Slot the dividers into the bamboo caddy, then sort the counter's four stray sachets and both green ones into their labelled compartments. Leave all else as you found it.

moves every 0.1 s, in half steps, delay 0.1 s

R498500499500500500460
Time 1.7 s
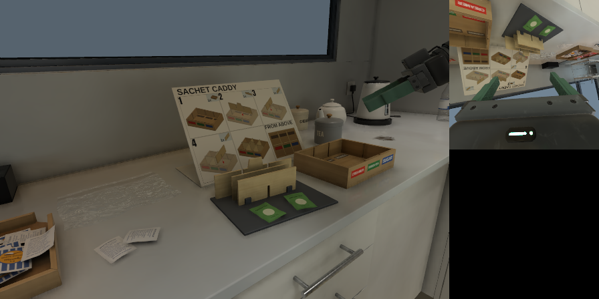C516 R570519383422552536455495411110e578451284

R485504504500496493460
R466512509501490481460
R447520518504482471500
R432526522503478462460
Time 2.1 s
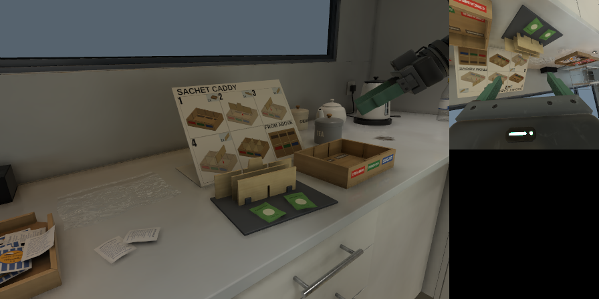C516 R566521384426559532460500408087e578451284

R424528526502474460460
R421528526504472458460
R423528527502470457465
R424526526501470458500
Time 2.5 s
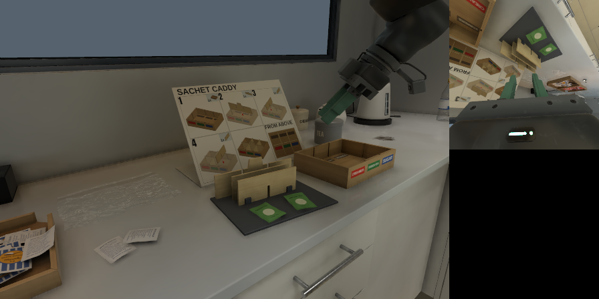C516 R549528390442579520481511402023e578451288

R424526526500470460500
R424526526500468460500
R425526527500466460500
R427526525498466462500
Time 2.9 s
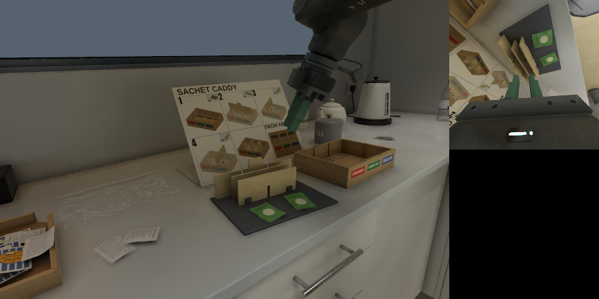C516 R533533396465593509509513401020e573452301

R429524525497468463500
R432522525496470465500
R443518520497474470500
R457514515498478476500
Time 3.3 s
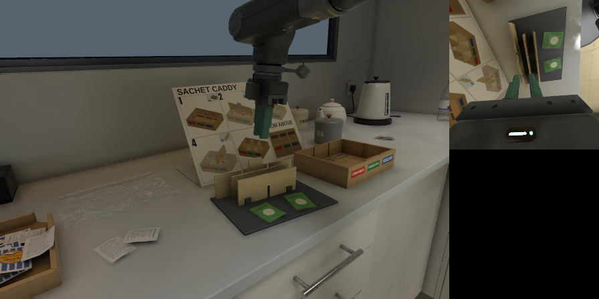C516 R518539401491600501535504406020e559457316

R474506508498486486500
hold
hold
R502500497
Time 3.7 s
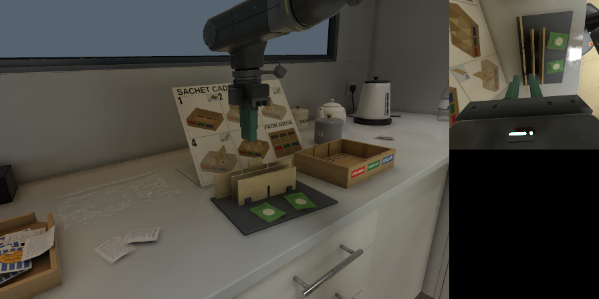C516 R513540403500600500543500410020e551461322

hold
R506512499
R513528499
R516546502
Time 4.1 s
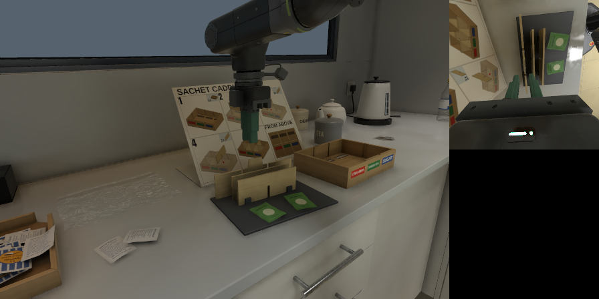C516 R514542403500600500543500410020e552461322

R516558502
R512556501
R507546500503502500500
R504536498
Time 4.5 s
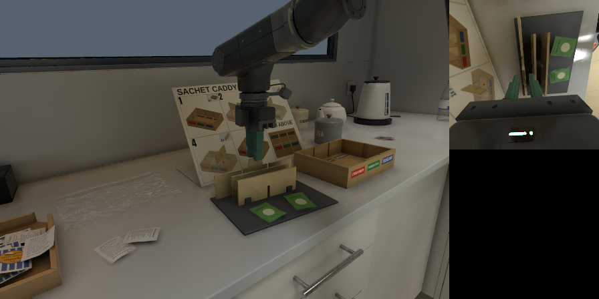C516 R516553404500600500543500410020e551462325

R501528496
R500516497
R501506498
hold
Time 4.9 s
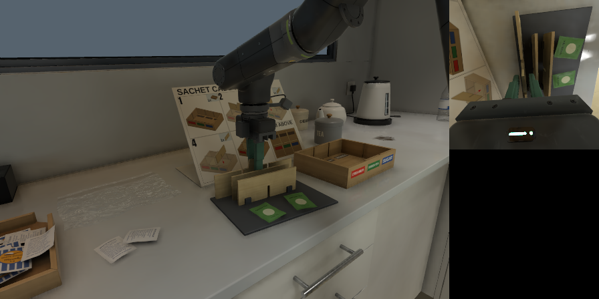C516 R516560404500600501542500409020e550463326

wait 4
R501496496
hold
R501496496
hold
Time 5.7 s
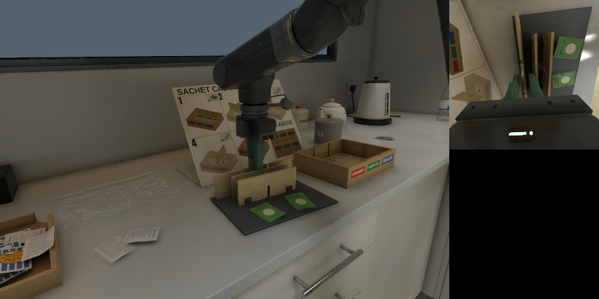C516 R517559404500600501542501409020e550463326

hold
R501498498500500500480
hold
hold
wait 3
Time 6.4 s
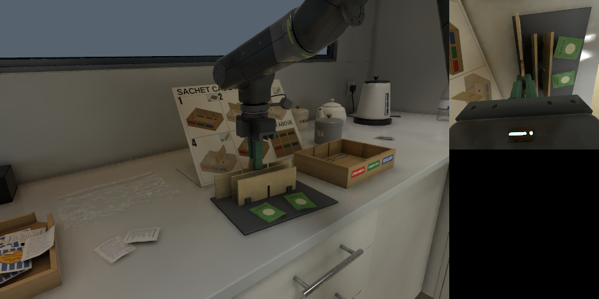C516 R517559404500600501542500409005e550463326

R501492496
R501470496
R501444496
R502420497
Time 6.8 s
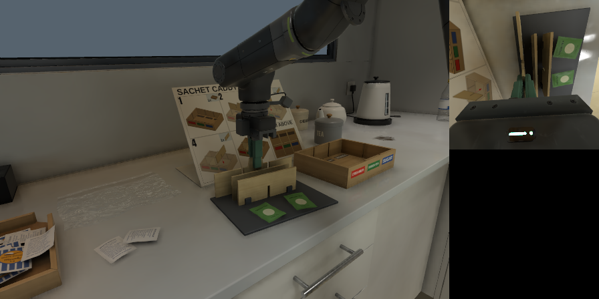C516 R516558404500600501542500409004e551463325

R507412500
R533426512500498500500
R559450524
R581470532499498502500
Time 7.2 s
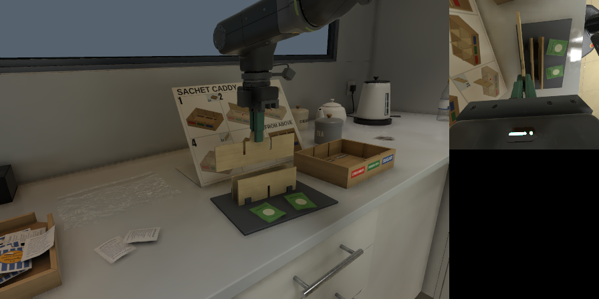C516 R518542404500600501542501409004e554460322

R590482536500498503500
R593490536502496501500
R590490536501496498500
R581492532501494498500
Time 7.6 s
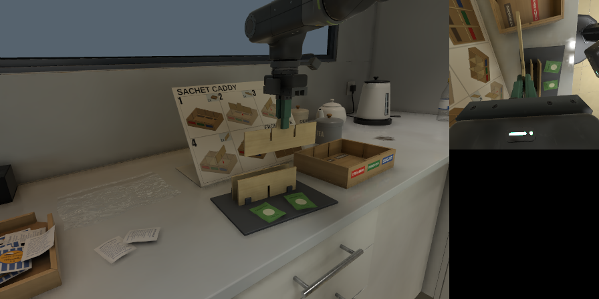C516 R538536413498600500544501410004e560460324

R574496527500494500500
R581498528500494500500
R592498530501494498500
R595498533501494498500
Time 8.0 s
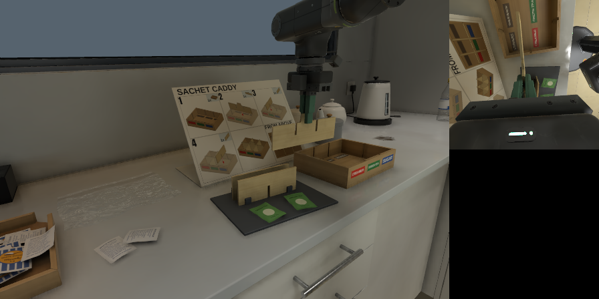C516 R555535421498600500548501412004e565462329

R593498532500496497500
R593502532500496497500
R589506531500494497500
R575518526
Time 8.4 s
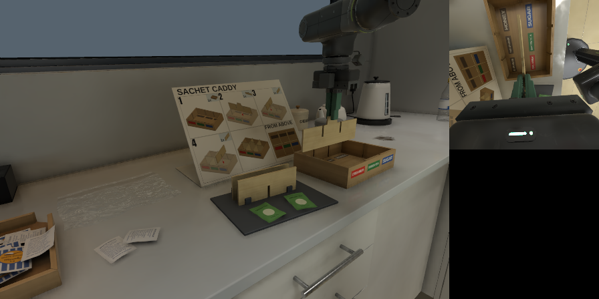C516 R576535429499600500551500414000e572464337

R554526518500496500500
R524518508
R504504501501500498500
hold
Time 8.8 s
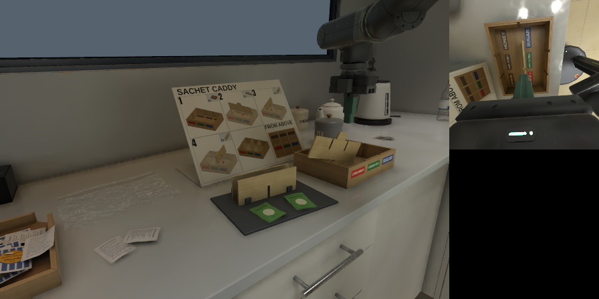C516 R588540433499600499554500416000e576468342

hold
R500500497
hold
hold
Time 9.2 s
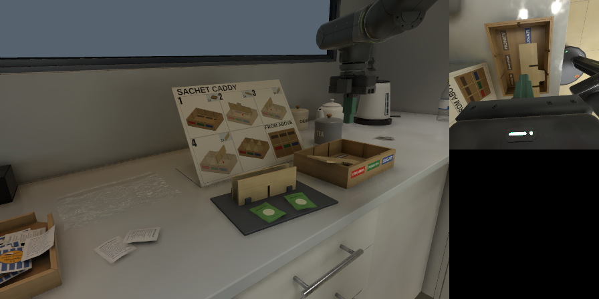C516 R588540433500600500554500416000e576468342

R488508486503500492540
R475518477508500486540
R465526467513498479540
R460530460515498473540
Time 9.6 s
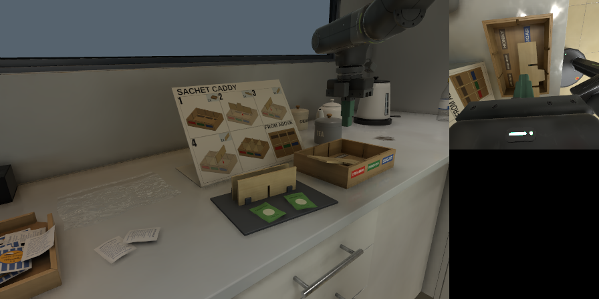C516 R586541432504600501554499416000e574466339

R450532456516500472540
R447530454517500473540
R446524452516498475540
R449518455514498478500
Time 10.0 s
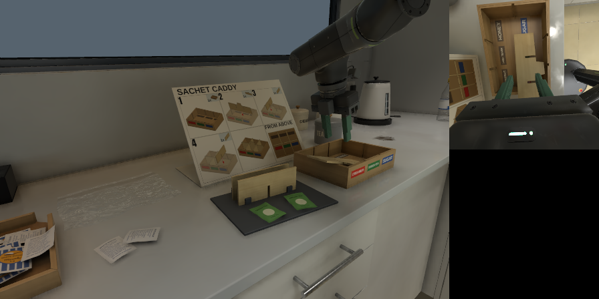C516 R575549422525596514554498416055e567460327

R468518469508500486500
R489520487503500492500
hold
R501504498
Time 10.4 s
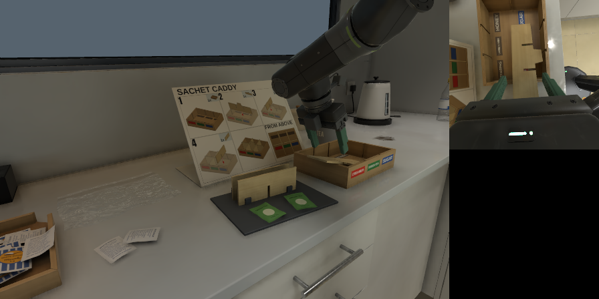C516 R568553416536591521555498416076e563459323

hold
hold
R509518502
R518538506502500501500
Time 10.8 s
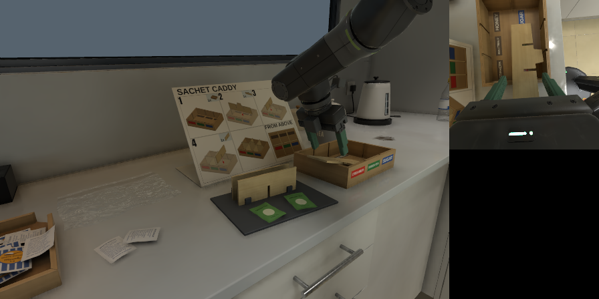C516 R568554416536591521555497416076e563459323

R518540509
R514532505
R510526503502502501500
R509520502
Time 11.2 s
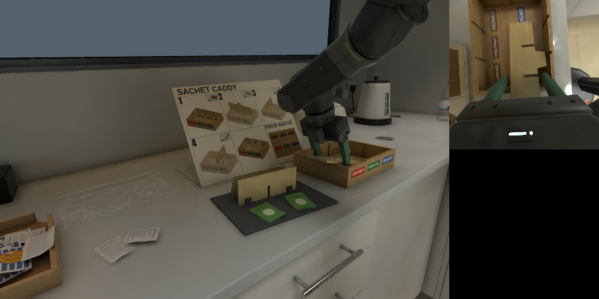C516 R571561418536591521555498416076e563461328

R506510502
hold
hold
hold
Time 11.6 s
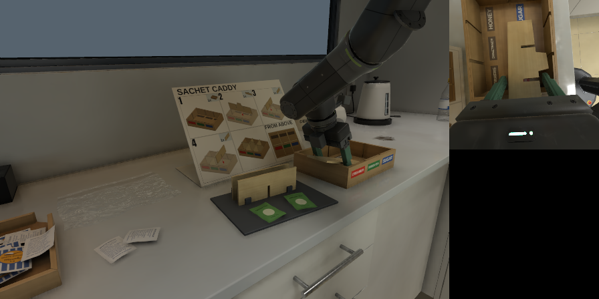C516 R573565418535591522554499416076e563462329

R500498497500500500474
hold
hold
hold
hold
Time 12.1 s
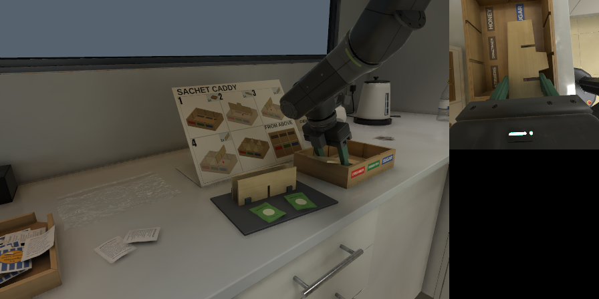C516 R573565418535591521554499416061e563462329

hold
R501488498502500497500
R503468500507500490500
R505454496512500484500
R508456496518500476500
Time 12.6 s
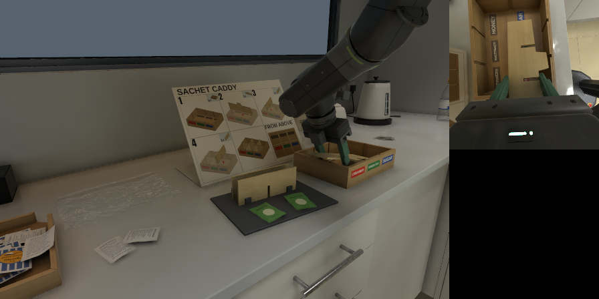C516 R573561419540588525554499416061e563461328

R513466489519500471500
R518474479515498476500
R524486468511500486500
R526502462505500494500
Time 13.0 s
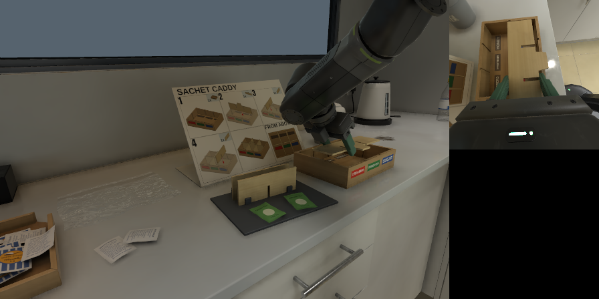C516 R576554416553578534554500416061e563459322

R519520467
R510532480
R503536492
R501530498
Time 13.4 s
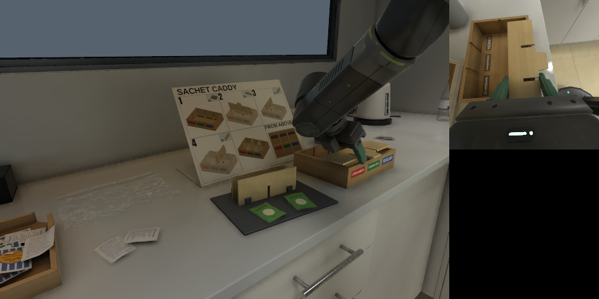C516 R580558410555576536554500416061e564458320

R500518497
R500506497
hold
hold
R500498497501500498513
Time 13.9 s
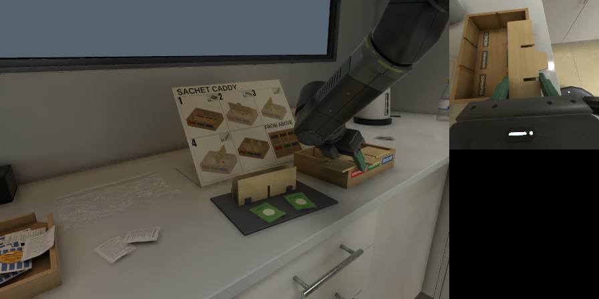C516 R580563410555576535554500416061e563459323

hold
hold
hold
hold
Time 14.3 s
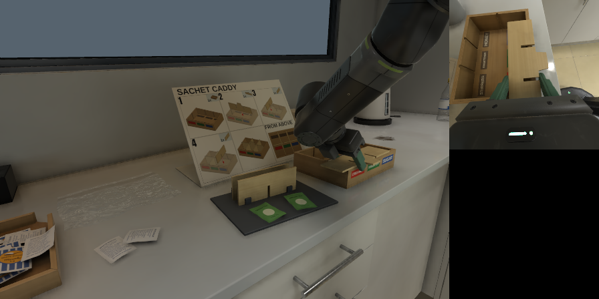C516 R580563410556575536554500416061e563459323

hold
R492486494
R477466483
R474452478498498506500
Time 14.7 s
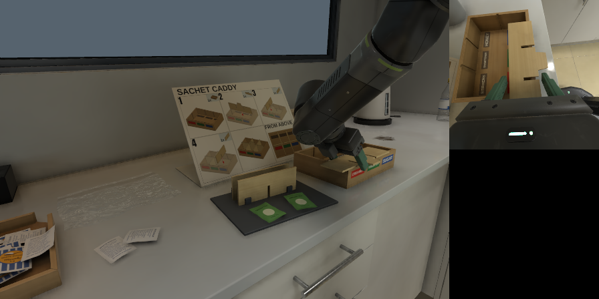C516 R579561410556575536554500416074e563459322

R483454483497494515500
R506462492497492525500
R527474500496490532500
R539480504499488534500
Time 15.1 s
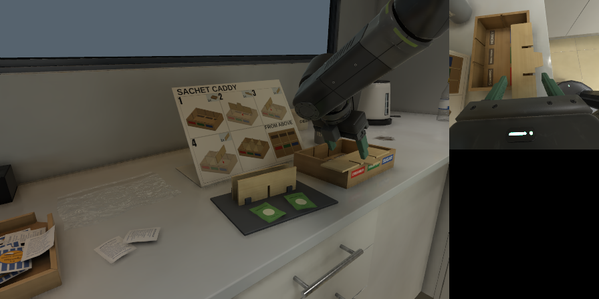C516 R577552407543583536558505418074e567455312

R541480505504488535500
R539478501507490535500
R537476500509492534500
R534476498512492534500
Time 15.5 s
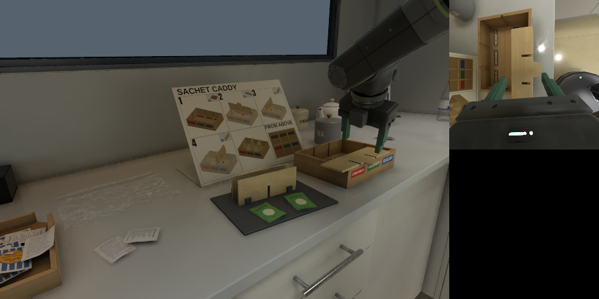C516 R585548408520589540561521423074e574453304

R534476495514492535500
R533478492515492533500
R533480489516494532500
R531484485519494531500
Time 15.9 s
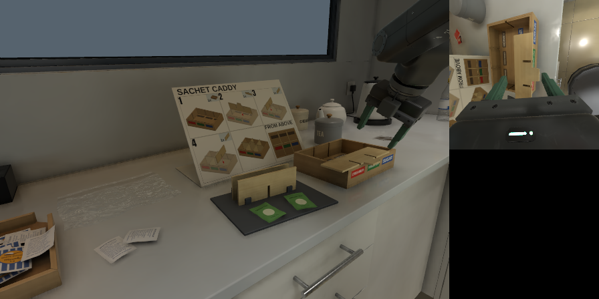C516 R594543407491586551556547431074e579452297

R530488480520494530500
R525496476522494531500
R519506474522494531500
R513516472523496529500
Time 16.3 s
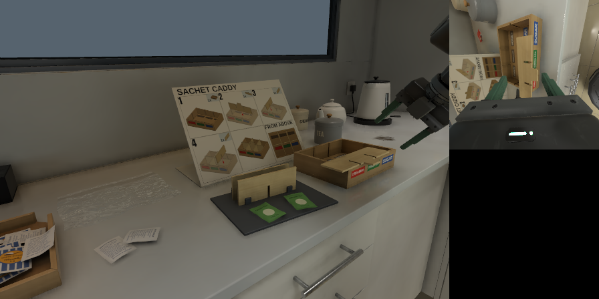C516 R600542403470572562544569442074e581451294

R507520473524496528500
R502524477525496526500
R500528480527496527500
R497530480528496526500
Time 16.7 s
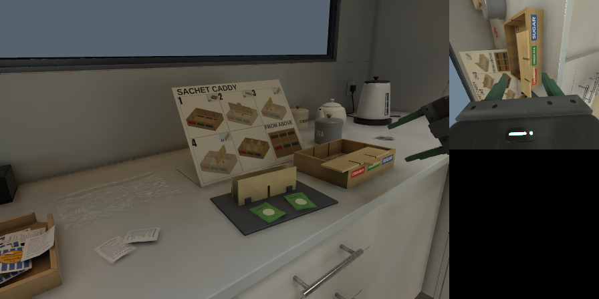C516 R602546398455552573530586457074e586452298

R496530482529498524500
R493532485529498524500
R492534487531498523500
R491534488532498521500
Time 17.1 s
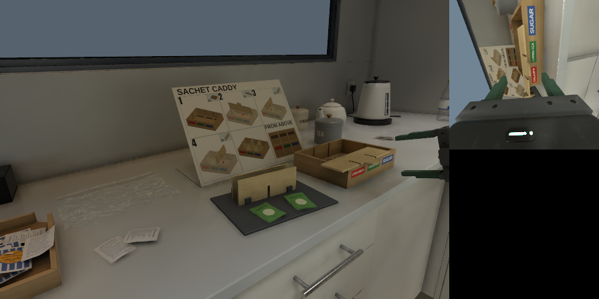C516 R602554395446526580513597478074e599456309

R490532490531500518500
R486526502526500512500
R481514519517500507500
R480504520508500503500
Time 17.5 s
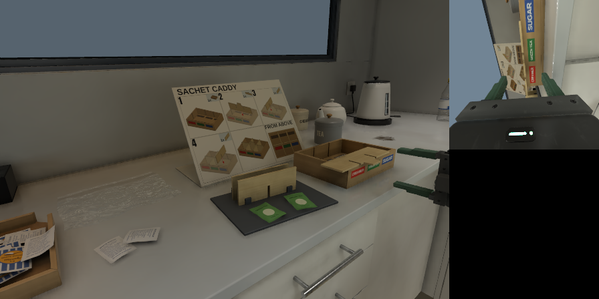C516 R600559394445504583502600497074e617466324

R487500511
hold
hold
hold
hold
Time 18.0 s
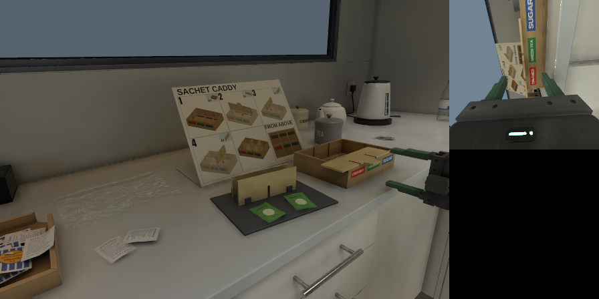C516 R598560397445500583500600500074e617468328

hold
R497500500
hold
R496500499
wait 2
R490500517500500500460
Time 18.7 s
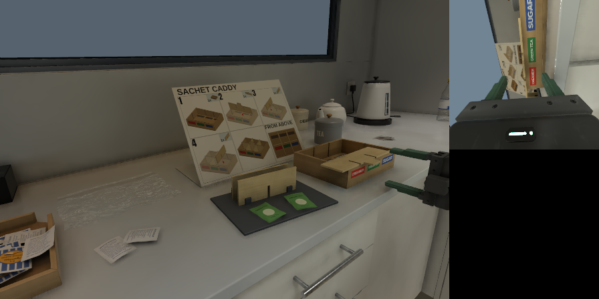C516 R597560397445500583500600500074e617468328

R482500531500500500460
R479500535500500500460
R483498527
R485498521500500500460
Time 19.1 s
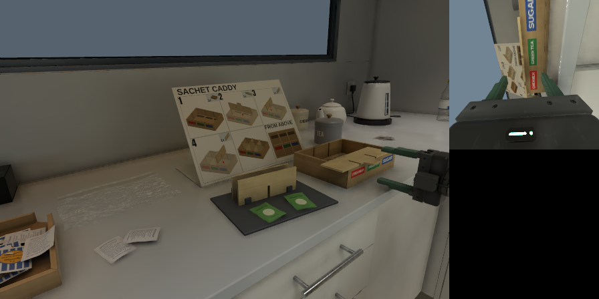C516 R595560402445500583500600500062e615469331

R487500518500502500480
R485500517
R487500515
hold
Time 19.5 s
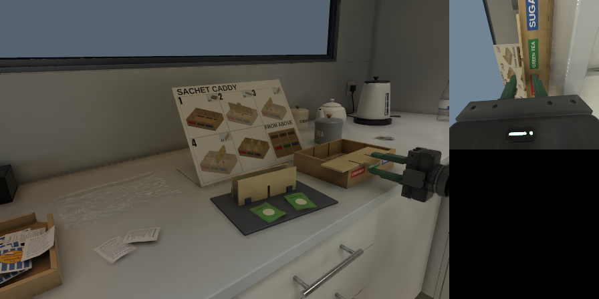C516 R592560406445500584500600500032e613469334

hold
R498498499
hold
hold
hold
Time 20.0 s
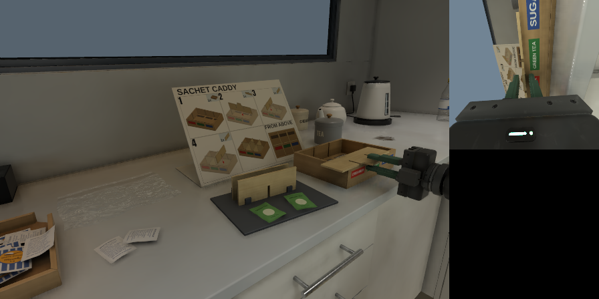C516 R591560408445500584500600500020e613469334

R498500499500500500480
hold
hold
hold
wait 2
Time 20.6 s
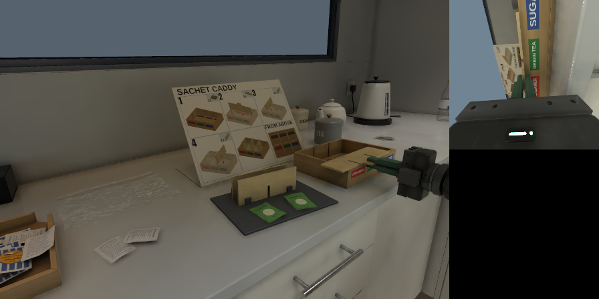C516 R591560408445500584500600500004e613469334

R498484499
R498458499
R497446500495498496500
R499452504484496491500
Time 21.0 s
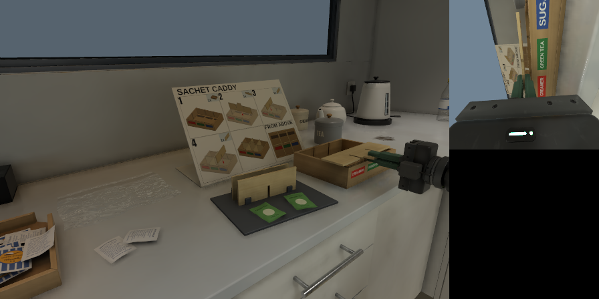C516 R591555408445501584500600499004e610467331

R503462512476496485500
R505472516473498483500
R507478520470498480500
R510480520470498480500
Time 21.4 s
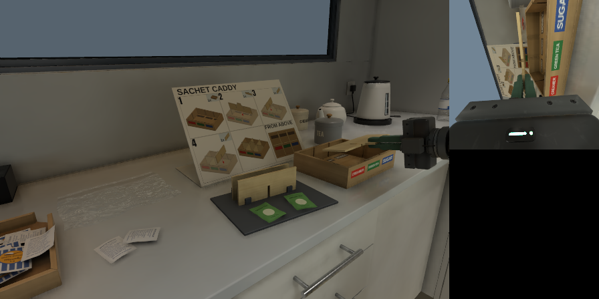C516 R592547411444521580511598482004e599458318

R510480520471498479500
R507482520471500479500
R506482522471500479500
R503484522471500479500
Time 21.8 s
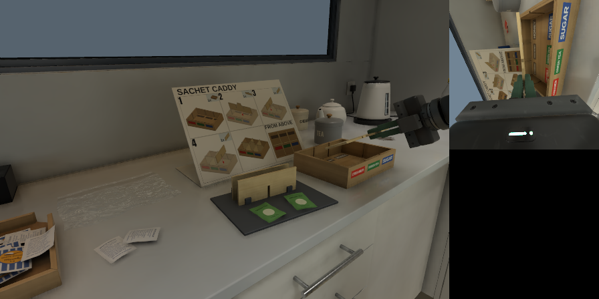C516 R594544416449547572527588461004e591455310

R501484523471500479500
R498486523471500479500
R495488524471500479500
R492490521471500479500
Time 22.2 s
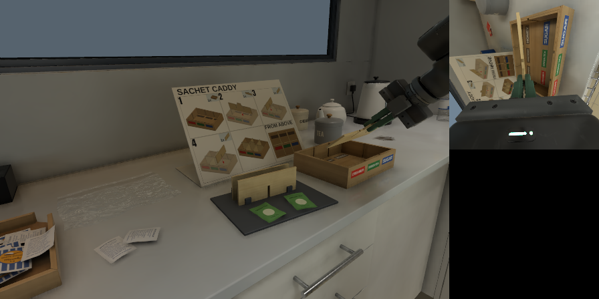C516 R595541421458569558540572443004e586454311

R490490520471500479500
R489490519471500479500
R487492521471502479500
R487492521473502480500
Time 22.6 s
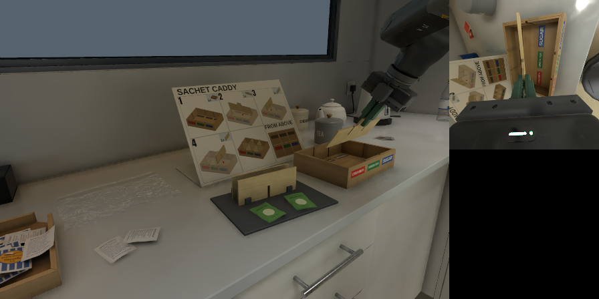C516 R593538426471586541550550430004e583456317

R487490521473502480500
R487490518470502480500
R487492518470502480500
R486494519471504479500
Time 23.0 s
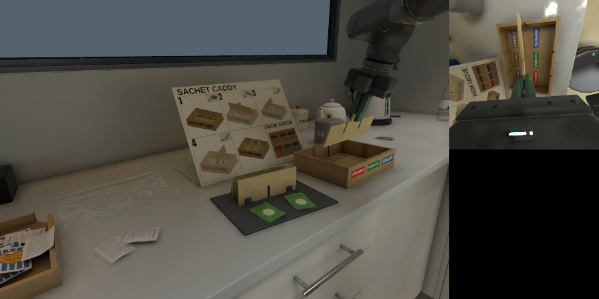C516 R590537430484596524554529421004e580460327

R488500516474504481500
R489512512476504485500
R492524507483502490500
R496534502
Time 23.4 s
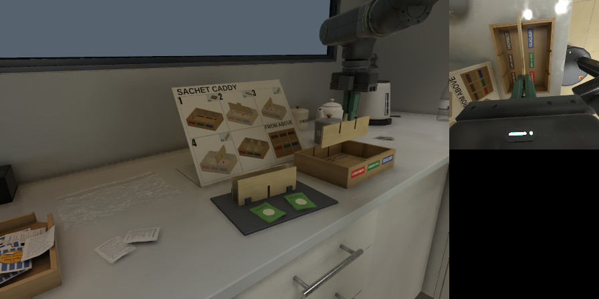C516 R587538434499600502554502416004e576466340

R500530497498500499500
hold
hold
hold
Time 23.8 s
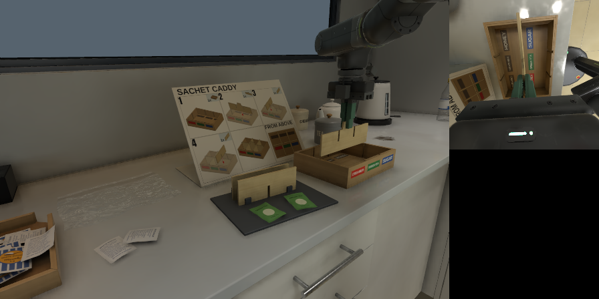C516 R587543434500600500554500416004e575468343

hold
hold
R501498498
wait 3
R500500497
hold
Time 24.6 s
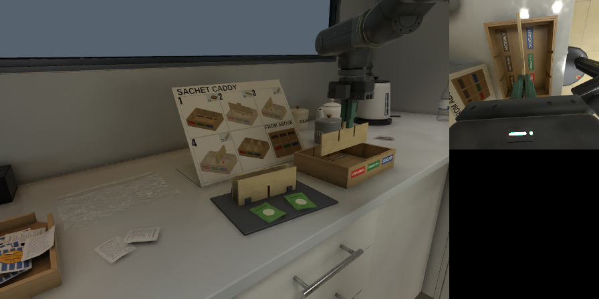C516 R587543434500600500554500416004e575468343

R500504497
R500508497
R500508497
R500508500
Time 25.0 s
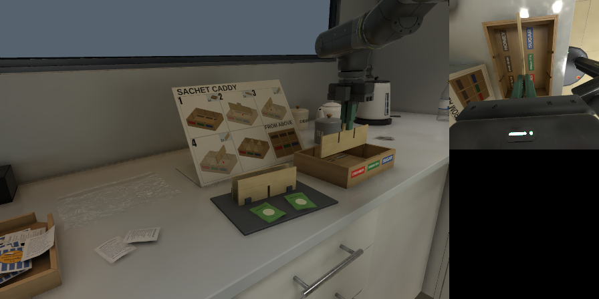C516 R587544434500600500554500416004e575468343

R500508500
R500510497
R500510497
R500510497
